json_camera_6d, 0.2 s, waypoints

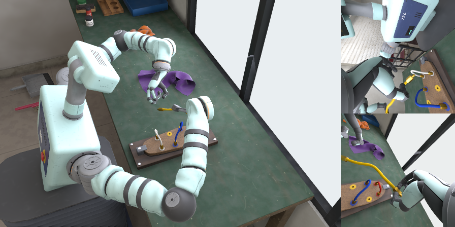R 101 27 1172, -15 60 79, 52 -63 58, 3, tips 15 27 91, 15 48 92, 6 37 53. L -40 -45 1235, 30 89 33, 61 -45 65, 23, tips 13 -15 91, 14 -64 92, 5 -37 62. Base. Camera 1084, 0 -67 -74
{"right": {"position": [0.101, 0.027, 1.172], "rotation": [-0.843, -0.491, 0.218, 0.517, -0.630, 0.579], "gripper": 0.003, "thumb": [0.015, 0.027, 0.091], "index": [0.015, 0.048, 0.092], "middle": [0.006, 0.037, 0.053]}, "left": {"position": [-0.040, -0.045, 1.235], "rotation": [-0.731, -0.008, 0.682, 0.612, -0.449, 0.651], "gripper": 0.023, "thumb": [0.013, -0.015, 0.091], "index": [0.014, -0.064, 0.092], "middle": [0.005, -0.037, 0.062]}, "base": [0.000, 0.000, 0.000]}

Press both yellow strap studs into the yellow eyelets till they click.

{"right": {"position": [0.101, 0.027, 1.171], "rotation": [-0.843, -0.492, 0.217, 0.517, -0.630, 0.579], "gripper": 0.000, "thumb": [0.016, 0.033, 0.088], "index": [0.016, 0.043, 0.089], "middle": [0.006, 0.038, 0.053]}, "left": {"position": [-0.038, -0.041, 1.237], "rotation": [-0.731, -0.008, 0.682, 0.612, -0.449, 0.651], "gripper": 0.023, "thumb": [0.013, -0.015, 0.091], "index": [0.014, -0.064, 0.092], "middle": [0.005, -0.037, 0.062]}, "base": [0.000, 0.000, 0.000]}
